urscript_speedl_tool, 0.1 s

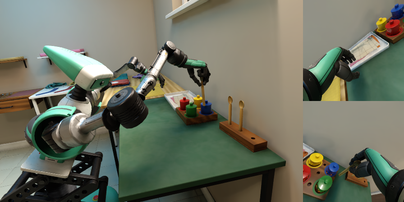R 205 204 801, 27 96 5, 95 -27 16, 3, tips 15 38 124, 23 56 125, 5 55 125, -10 42 56, -22 42 51. L 8 288 1138, 18 98 2, -98 18 -11, 41, tips 14 -19 124, 21 -75 125, 4 -75 126, -13 -75 122, -28 -77 109. Base. Camera 1189, -4 31 95, 99 11 0

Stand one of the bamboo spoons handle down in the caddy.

speedl(in_tool([0.163, 0.013, 0.006, 0.00, 0.00, 0.00]), a=5) # right
rq_move(255) # right
set_thumb([0.000, 0.000, 0.000]) # right
set_index([0.000, 0.000, 0.000]) # right
set_middle([0.000, 0.000, 0.000]) # right
set_ring([0.000, 0.000, 0.000]) # right
set_little([0.000, 0.000, 0.000]) # right
speedl(in_tool([0.000, 0.000, 0.000, 0.00, 0.00, 0.00]), a=5) # left
rq_move(146) # left
set_thumb([0.000, 0.000, 0.000]) # left
set_index([0.000, 0.000, 0.000]) # left
set_middle([0.000, 0.000, 0.000]) # left
set_ring([0.000, 0.000, 0.000]) # left
set_little([0.000, 0.000, 0.000]) # left
set_base([0.000, 0.000, 0.00])
